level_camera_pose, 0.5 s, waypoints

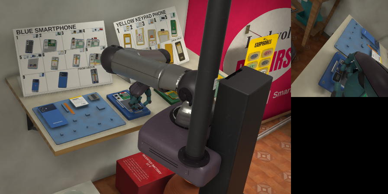R 50 1023 1552, 5 100 3, -83 6 -55, 18, tips 17 24 107, 17 70 108, 7 44 73, -10 39 64, -22 41 58. Base. Camera 1042, 4 53 85, 100 -7 0
R513756638505600503417506445018t500500500i500500500m500500500r500500500l500500500 B500500500

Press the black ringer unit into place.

R517757640491599494416489447016t499501500i500499500r500501503l501499502
